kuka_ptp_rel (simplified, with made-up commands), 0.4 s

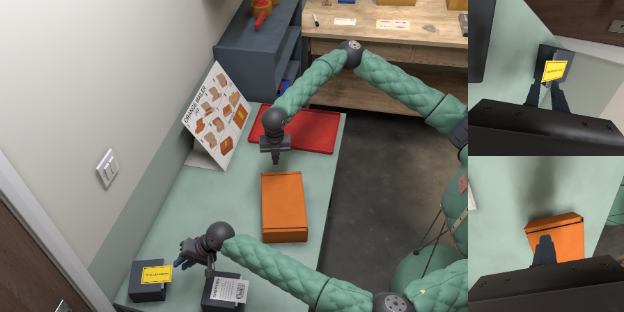R joints 113 38 -102 95 -72 91 -36, 813 -156 151, 0 0 -100, -100 -2 0, 0. L joints 104 32 -104 67 -109 54 -41, 1131 260 123, 70 5 -71, 71 5 71, 21. Torso joints 450. Base. Camera 817 922 1320, 10 -69 -72, -99 -4 -10

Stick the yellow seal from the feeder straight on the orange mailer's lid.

R: GRIP(0.1)
L: PTP_REL {A1 -2.02, A2 -2.33, A3 -0.93, A4 -4.95, A5 0.69, A6 -2.59, A7 -1.29}
